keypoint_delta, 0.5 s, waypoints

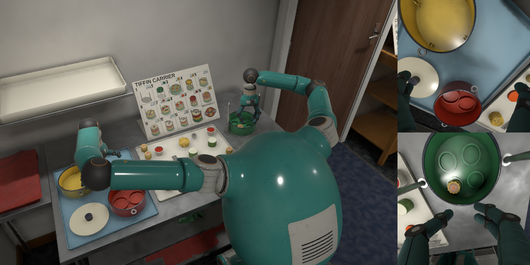R 235 940 1197, 2 99 -13, 97 1 24, 38, tips 0 -28 145, 12 26 147, -12 27 147. L -402 935 856, 1 100 1, 54 -1 84, 126, tips 0 95 131, 12 -95 133, -12 -95 134. Base. Camera 1844, -1 65 76, 100 1 0

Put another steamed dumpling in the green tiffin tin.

R470489433533502484500499553t500497500i500502500m500502500 L500500500i500500500m500500500 B500500500
